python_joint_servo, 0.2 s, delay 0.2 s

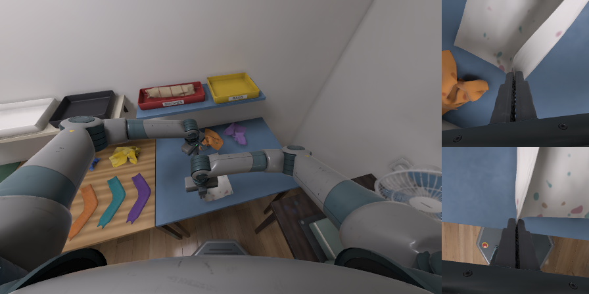R joints 55 8 -92 109 55 -90 87, 387 90 104, -2 7 -100, 22 -97 -8, 2. L joints 71 29 -101 93 61 -70 -52, 629 143 99, 16 4 -99, -81 57 -11, 3. Torso joints 869. Base. Head 0 52. Camera 132 2 807, 62 0 -79, 0 -100 0
right.servo_j([0.953, 0.142, -1.604, 1.903, 0.952, -1.577, 1.523])
right.gripper.move(0.002)
left.servo_j([1.246, 0.498, -1.764, 1.621, 1.071, -1.228, -0.916])
left.gripper.move(0.003)
torso.move(0.869)
base.move(0.000, 0.000, 0.000)
head.move(-0.001, 0.902)

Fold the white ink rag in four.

right.servo_j([0.916, 0.351, -1.541, 1.983, 0.984, -1.367, 1.345])
right.gripper.move(0.000)
left.servo_j([1.238, 0.427, -1.749, 1.555, 1.073, -1.237, -0.888])
left.gripper.move(0.006)
head.move(-0.001, 0.901)
